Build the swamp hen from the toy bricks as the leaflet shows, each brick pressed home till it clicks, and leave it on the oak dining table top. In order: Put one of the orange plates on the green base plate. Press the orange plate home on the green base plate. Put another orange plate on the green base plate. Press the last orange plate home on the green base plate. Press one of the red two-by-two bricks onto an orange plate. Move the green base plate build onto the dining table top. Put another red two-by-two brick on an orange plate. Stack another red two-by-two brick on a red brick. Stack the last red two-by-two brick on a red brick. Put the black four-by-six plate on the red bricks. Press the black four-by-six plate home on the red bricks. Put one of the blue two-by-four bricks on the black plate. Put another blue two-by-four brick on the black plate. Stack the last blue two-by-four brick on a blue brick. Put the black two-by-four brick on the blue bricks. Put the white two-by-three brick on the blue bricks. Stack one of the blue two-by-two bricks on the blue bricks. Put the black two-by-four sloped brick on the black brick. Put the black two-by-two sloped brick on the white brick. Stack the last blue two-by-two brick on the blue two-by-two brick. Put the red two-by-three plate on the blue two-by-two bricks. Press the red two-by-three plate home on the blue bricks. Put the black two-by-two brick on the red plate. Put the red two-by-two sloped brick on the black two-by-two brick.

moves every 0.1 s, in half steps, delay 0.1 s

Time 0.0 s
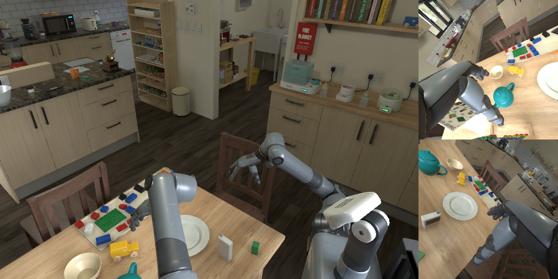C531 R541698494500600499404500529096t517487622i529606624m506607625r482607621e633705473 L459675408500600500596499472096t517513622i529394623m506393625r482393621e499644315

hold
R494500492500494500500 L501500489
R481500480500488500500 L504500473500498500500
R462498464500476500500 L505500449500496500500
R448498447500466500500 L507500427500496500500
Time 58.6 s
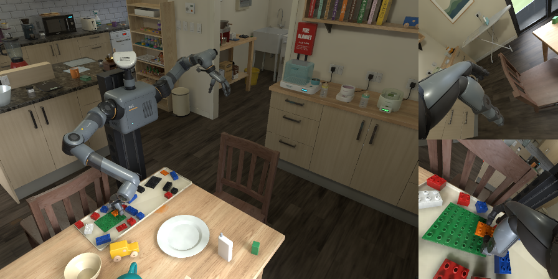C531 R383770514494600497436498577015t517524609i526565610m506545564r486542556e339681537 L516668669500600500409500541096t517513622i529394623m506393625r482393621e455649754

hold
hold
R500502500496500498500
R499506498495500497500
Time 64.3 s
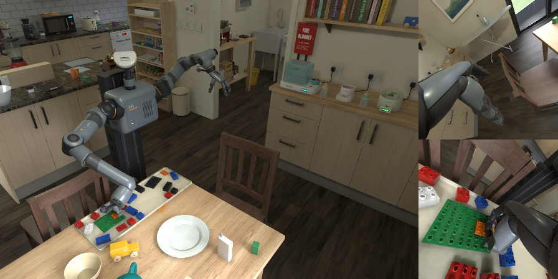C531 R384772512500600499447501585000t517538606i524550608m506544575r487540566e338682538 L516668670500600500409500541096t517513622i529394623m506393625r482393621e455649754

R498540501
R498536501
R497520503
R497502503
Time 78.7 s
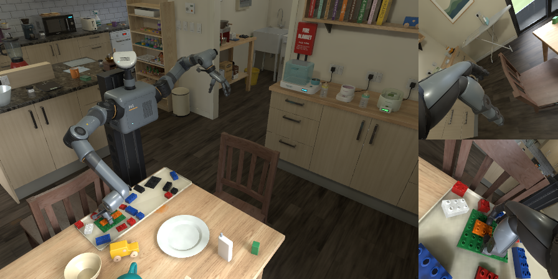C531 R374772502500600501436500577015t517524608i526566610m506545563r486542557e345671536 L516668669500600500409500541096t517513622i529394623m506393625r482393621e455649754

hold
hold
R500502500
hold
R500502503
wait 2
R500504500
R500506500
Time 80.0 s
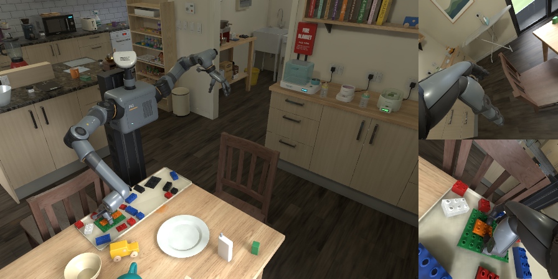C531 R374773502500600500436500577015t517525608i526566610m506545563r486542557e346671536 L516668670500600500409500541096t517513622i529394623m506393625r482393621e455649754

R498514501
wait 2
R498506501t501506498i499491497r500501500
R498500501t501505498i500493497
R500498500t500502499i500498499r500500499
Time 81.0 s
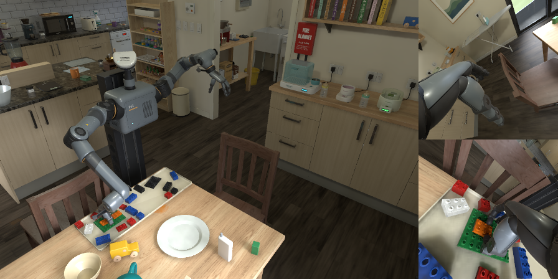C531 R373773502500600500436500577016t517524608i526567609m506545563r487542556e345671536 L516668669500600500409500541096t517513622i529394623m506393625r482393621e455649754

Rt500497500m500499507r500499505
Rm500498507r500500506
R498498501m500499507r500499506
R498486501m500500505r500499505
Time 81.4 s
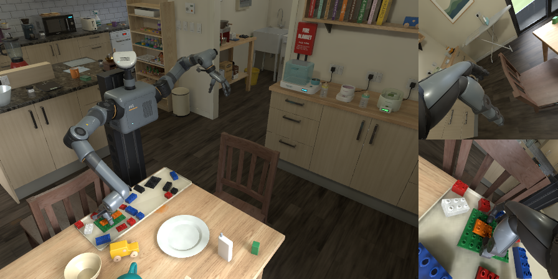C531 R373773502500600501436500577022t517520608i526572609m506544569r487541561e345671536 L516668669500600500409500541096t517513622i529394623m506393625r482393621e455649754

R500474500t500503500i500497500m500501504r500499504
R500480497500502500500t500505500i499495500
R500494497500504500500
R497500497500506500500i499495500
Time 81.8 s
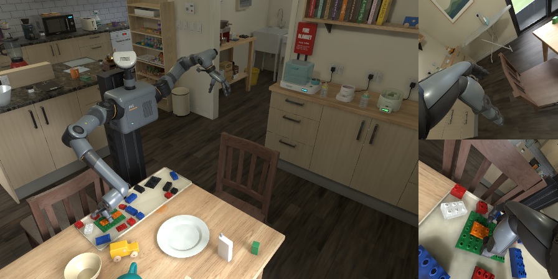C531 R373769502500600500436500577019t517522608i526570609m506544574r487540566e344669536 L516668669500600500409500541096t517513622i529394623m506393625r482393621e455649754

R497502497500506500500t500502500i499495500
R499500496500506500500i499495500
R500500497500506500500t500502500i499495500
R499500498500506500500t500503500i499495500
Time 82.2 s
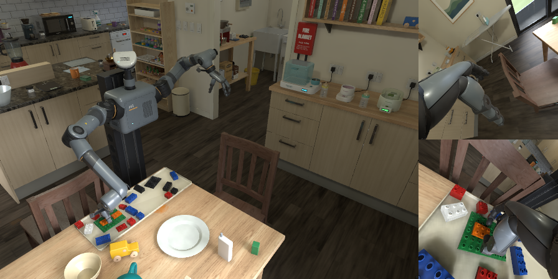C531 R373769501500600500440500580012t517525608i525564609m506544575r487540566e344670536 L516668669500600500409500541096t517513622i529394623m506393625r482393621e455649754

R499500498500506500500t500504500i499495500e507494499
R499500496500506500500t500504500i499494500e506496501
R499500496500506500500t500504499i499494499
R497500497500506500500t500503499i499494499
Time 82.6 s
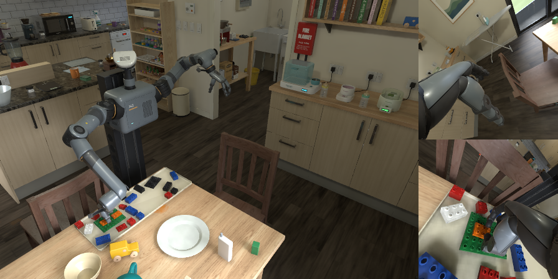C531 R373769500500600500444500583006t517529608i525558609m506544575r487540566e345669536 L516668669500600500409500541096t517513622i529394623m506393625r482393621e455649754

R499500496500506500500t500503500i500495500
R499508498t500504500i500496500
R500518500t500504500
R500524500t500505500
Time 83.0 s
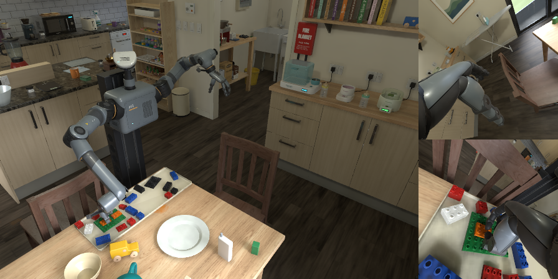C531 R373770500500600500447500585000t517533608i524551609m506544575r487540566e345670536 L516668669500600500409500541096t517513622i529394623m506393625r482393621e455649754

R501526502t500504500
R498534504t500503501
R498538504
R498538504
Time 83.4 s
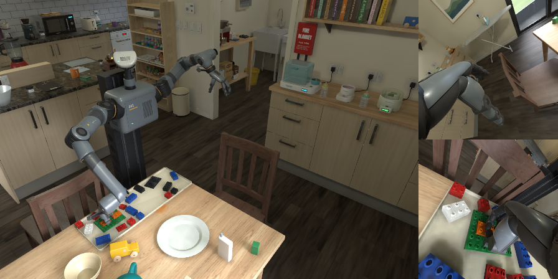C531 R373772499500600499447501585000t518538605i524549607m506544575r487540566e347672536 L516668670500600499409500541096t517513622i529394623m506393625r482393621e455649754

R497534503
R498518501
R498502501t500498502i500502502
R497488503t500501501i500499500m500500498r500500499
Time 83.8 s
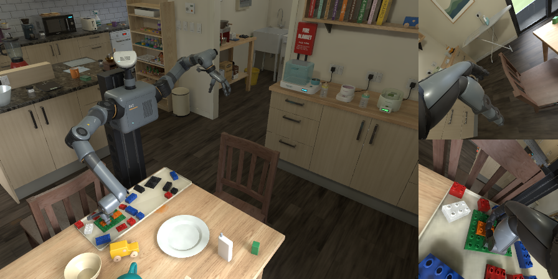C531 R373772499500600499447501585000t518538606i524549607m506544575r487540566e346672536 L516669670500600500409500541096t517513622i529394623m506393625r482393621e455649754

R498478504t501504499i500495498m500500497r500500497
R500462503t501506497i500493496e490474503
R500454500t501506498m500500497r500500497
R502460499t501507498m500500497r500500497
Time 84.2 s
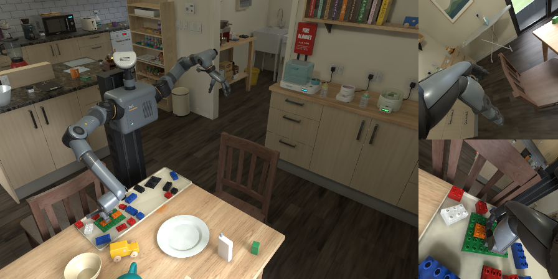C531 R372768500500600500447500585000t518538606i524548607m506544572r487540564e344669536 L516668669500600500409500541096t517513622i529394623m506393625r482393621e455649754

R500472500m500500497r500500497
R500486500m500500497r500500497
Rm500500497r500500497
Rt501502499i500498499m500500497
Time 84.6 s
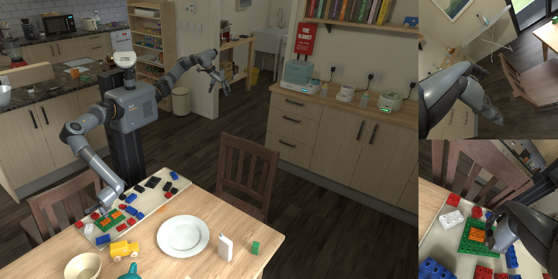C531 R373761500500600500447500585000t517539607i524549608m506544569r487540561e342666537 L516668669500600500409500541096t517513622i529394623m506393625r482393621e455649754

Rt500499500i500499500m500500497r500501498
Ri500501500
Rt500497503i500506506m500499503r500501500
Rt499486512i502523516m500500522r500500502
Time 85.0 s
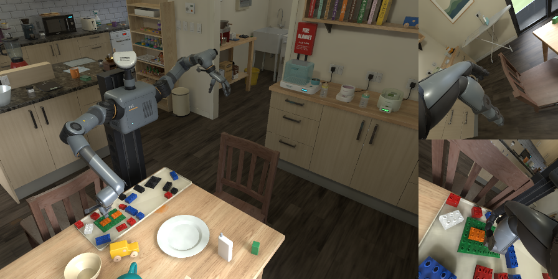C531 R373761500500600500447500585000t517538607i524549608m506544565r487541558e342666537 L516668669500600500409500541096t517513622i529394623m506393625r482393621e455649754

Rt498467517i503541518m500523551r500499504
Rt500456512i504547509m500549555r500499506
Rt501464504m500563536r500500506
Rt502480499i502516496r500500505
